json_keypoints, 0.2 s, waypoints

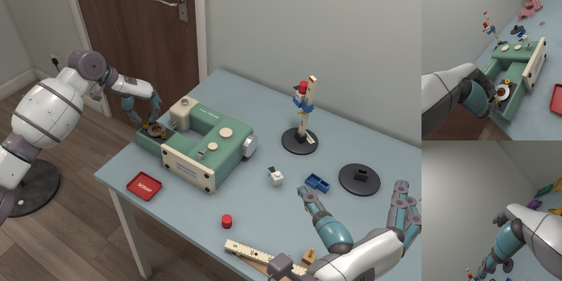R 710 -155 450, 87 47 -15, 49 -86 13, 119, tips 21 -14 152, 30 130 154, 6 130 155. L 895 516 123, 2 -2 -100, -82 57 -3, 20, tips 22 -38 152, 33 -78 154, 9 -78 153. Base. Camera 314 -179 931, 55 41 -72, 58 -82 -2
{"right": {"points": [606.0, -211.7, 468.7, 676.0, -95.2, 441.2, 744.3, -214.9, 459.4], "thumb": [21.3, -13.5, 151.9], "index": [30.0, 129.6, 153.6], "middle": [5.7, 130.3, 154.5]}, "left": {"points": [892.5, 518.8, 243.1, 878.7, 527.5, 122.5, 911.1, 504.7, 123.7], "thumb": [21.9, -38.1, 151.9], "index": [33.0, -78.1, 153.7], "middle": [9.1, -78.0, 153.1]}, "base": [0.0, 0.0, 0.000]}

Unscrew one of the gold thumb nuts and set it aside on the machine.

{"left": {"points": [891.6, 519.1, 239.1, 875.9, 529.0, 118.5, 911.9, 503.8, 119.7], "thumb": [20.9, -35.1, 152.9], "index": [34.0, -81.1, 154.7], "middle": [9.1, -81.0, 154.1]}}
